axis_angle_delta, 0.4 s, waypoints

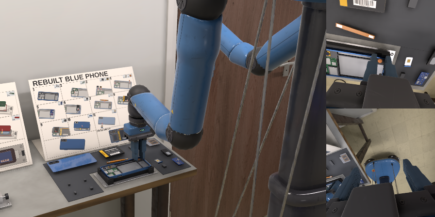R 634 -67 255, 0 0 -100, 0 -100 0, 94. L 448 244 42, 0 0 -100, 17 -99 0, 17. Base. Camera -828 669 764, 86 -35 -37, -36 -93 3

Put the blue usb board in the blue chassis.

right position: 0.0 0.0 0.0
left position: -0.1 -0.5 0.8; rotation: 0.14 -0.99 0.01 0.1; gripper: 3.3
base: 0.0 0.0 0.0
